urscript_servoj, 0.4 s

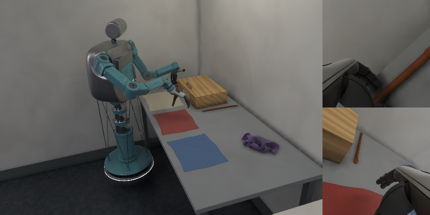R joints 63 24 -76 89 28 -72 67, 559 -94 99, 0 0 -100, 100 0 0, 96, tips 15 -12 123, 21 106 124, 4 106 125. L joints 22 11 34 81 -38 -97 81, 342 568 15, 0 0 -100, 54 -84 0, 39, tips 15 -20 124, 21 -74 125, 4 -74 125. Torso joints 360. Base. Camera 990 -1803 963, -29 85 -44, 96 28 -8
servoj([1.1028, 0.4270, -1.3316, 1.5478, 0.4839, -1.2569, 1.1666]) # right
rq_move(0) # right
set_thumb([0.015, -0.012, 0.123]) # right
set_index([0.021, 0.106, 0.124]) # right
set_middle([0.004, 0.106, 0.125]) # right
servoj([0.3776, 0.1848, 0.5867, 1.4210, -0.6619, -1.6996, 1.4187]) # left
rq_move(151) # left
set_thumb([0.015, -0.020, 0.124]) # left
set_index([0.021, -0.074, 0.125]) # left
set_middle([0.004, -0.074, 0.125]) # left
set_torso([0.360])
set_base([0.000, 0.000, 0.0000])

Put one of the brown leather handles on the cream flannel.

servoj([0.3779, 0.1852, 0.5870, 1.4201, -0.6612, -1.6991, 1.4187]) # left
rq_move(189) # left
set_thumb([0.015, -0.026, 0.124]) # left
set_index([0.021, -0.065, 0.125]) # left
set_middle([0.004, -0.065, 0.125]) # left
set_base([0.000, 0.000, 0.0001])
